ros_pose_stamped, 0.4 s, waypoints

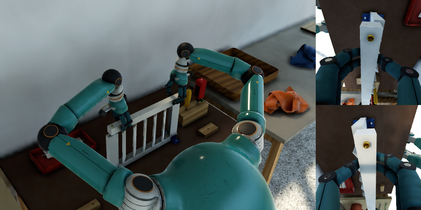R 500 -235 1023, -1 18 -98, -100 -8 -1, 22, tips 0 -20 145, 12 18 146, -12 18 146. L 476 48 1024, 2 -18 -98, 100 9 1, 22, tips 0 21 144, 12 -18 146, -12 -18 146. Base. Camera -460 610 1935, 63 -50 -60, -59 -81 6
right_pose: {position: {x: 0.5002, y: -0.2345, z: 1.0234}, orientation: {x: -0.732, y: 0.676, z: 0.064, w: 0.064}}
right_gripper: {position: 0.0217}
right_thumb: {thumb_x: 0.0000, thumb_y: -0.0204, thumb_z: 0.1447}
right_index: {index_x: 0.0115, index_y: 0.0183, index_z: 0.1464}
right_middle: {middle_x: -0.0115, middle_y: 0.0184, middle_z: 0.1461}
left_pose: {position: {x: 0.4757, y: 0.0479, z: 1.0241}, orientation: {x: 0.673, y: 0.734, z: -0.059, w: 0.070}}
left_gripper: {position: 0.0218}
left_thumb: {thumb_x: 0.0000, thumb_y: 0.0206, thumb_z: 0.1444}
left_index: {index_x: 0.0115, index_y: -0.0183, index_z: 0.1459}
left_middle: {middle_x: -0.0115, middle_y: -0.0183, middle_z: 0.1461}
base: {forward: 0.0000, left: 0.0000, turn_left: 0.000}

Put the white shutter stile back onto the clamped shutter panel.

right_pose: {position: {x: 0.5201, y: -0.2349, z: 1.0124}, orientation: {x: -0.730, y: 0.677, z: 0.062, w: 0.063}}
right_gripper: {position: 0.0071}
right_thumb: {thumb_x: 0.0000, thumb_y: 0.0069, thumb_z: 0.1314}
right_index: {index_x: 0.0115, index_y: -0.0035, index_z: 0.1368}
right_middle: {middle_x: -0.0115, middle_y: -0.0024, middle_z: 0.1367}
left_pose: {position: {x: 0.4946, y: 0.0506, z: 1.0143}, orientation: {x: 0.672, y: 0.735, z: -0.057, w: 0.070}}
left_gripper: {position: 0.0072}
left_thumb: {thumb_x: 0.0000, thumb_y: -0.0054, thumb_z: 0.1322}
left_index: {index_x: 0.0115, index_y: 0.0010, index_z: 0.1378}
left_middle: {middle_x: -0.0115, middle_y: 0.0026, middle_z: 0.1379}
base: {forward: -0.0001, left: 0.0001, turn_left: 0.000}
